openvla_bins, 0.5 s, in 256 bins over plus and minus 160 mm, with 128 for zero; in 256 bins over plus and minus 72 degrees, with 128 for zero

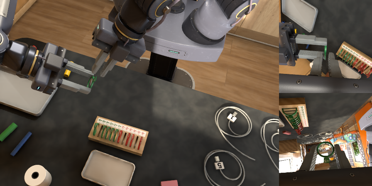R -136 -29 607, 83 31 47, 8 -89 44, 37. L -98 -58 580, -55 58 60, 83 31 47, 12. Camera 659, 7 -53 -84

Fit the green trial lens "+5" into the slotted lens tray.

128 129 127 128 128 127 67 128 128 129 128 128 128 28
